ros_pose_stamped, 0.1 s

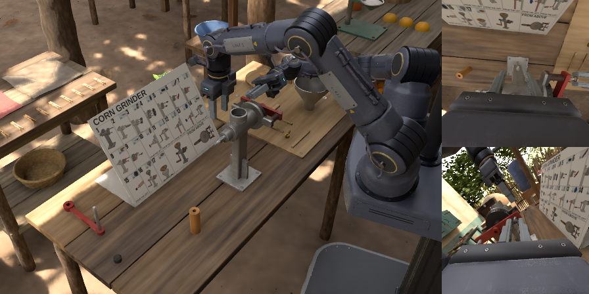R 520 -52 1015, 26 96 -1, 83 -23 -50, 14. L 567 107 1045, 0 0 -100, -25 -97 0, 43. Base. Camera 94 1148 1856, 32 -70 -64, -91 -41 -1
right_pose: {position: {x: 0.5203, y: -0.0524, z: 1.0152}, orientation: {x: -0.656, y: -0.270, z: -0.430, w: 0.559}}
right_gripper: {position: 0.0140}
left_pose: {position: {x: 0.5673, y: 0.1066, z: 1.0446}, orientation: {x: 0.992, y: -0.124, z: 0.001, w: 0.001}}
left_gripper: {position: 0.0434}
base: {forward: 0.0000, left: 0.0000, turn_left: 0.000}

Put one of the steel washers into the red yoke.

right_pose: {position: {x: 0.5211, y: -0.0499, z: 1.0154}, orientation: {x: -0.656, y: -0.270, z: -0.430, w: 0.559}}
right_gripper: {position: 0.0001}
base: {forward: 0.0000, left: -0.0001, turn_left: 0.000}
